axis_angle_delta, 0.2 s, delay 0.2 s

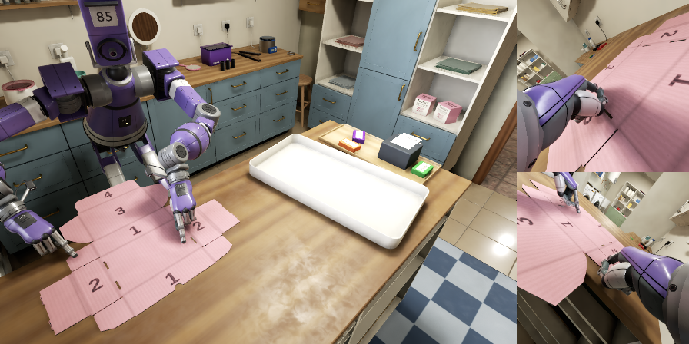R 580 -387 -1, 18 8 -98, 90 39 20, 0, tips 33 78 94, 28 108 123, 6 40 64, -10 38 59. L 706 -67 -2, 21 -6 -98, -94 27 -22, 0, tips 33 -78 94, 28 -108 123, 6 -40 64, -10 -38 59. Base. Camera 1333 -301 685, -62 51 -60, 62 78 3

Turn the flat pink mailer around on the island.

right position: 0.0 0.1 -1.5; rotation: -0.32 0.94 0.09 1.1; thumb: 0.0 0.0 0.0; index: 0.0 0.3 -0.3; middle: 0.0 0.0 0.0; ring: 0.0 0.0 0.0
left position: 0.1 0.1 -1.6; rotation: 0.44 0.89 0.08 1.0; thumb: 0.0 0.0 0.0; index: 0.2 -0.3 -0.3; middle: 0.0 0.0 0.0; ring: 0.0 0.0 0.0
base: 0.0 0.0 0.0
